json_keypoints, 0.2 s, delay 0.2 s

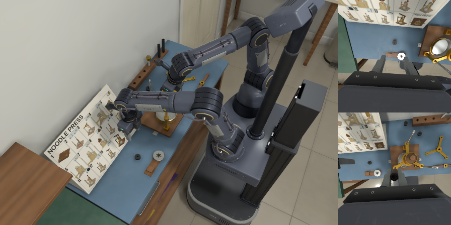R 384 157 1112, 34 0 -94, 0 -100 0, 16. L 431 364 1034, -1 0 -100, -1 -100 0, 51. Base. Camera -28 857 2077, 29 -51 -81, -87 -48 -1
{"right": {"points": [342.5, 157.2, 1224.8, 383.5, 175.1, 1112.0, 383.6, 138.6, 1112.2]}, "left": {"points": [431.6, 363.5, 1154.1, 430.8, 327.9, 1034.1, 431.2, 399.2, 1034.1]}, "base": [0.0, 0.0, 0.000]}

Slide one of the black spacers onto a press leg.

{"right": {"points": [342.8, 157.6, 1207.8, 383.8, 167.3, 1095.0, 383.9, 147.3, 1095.1]}, "left": {"points": [431.6, 363.4, 1154.1, 430.7, 327.8, 1034.1, 431.1, 399.1, 1034.2]}}
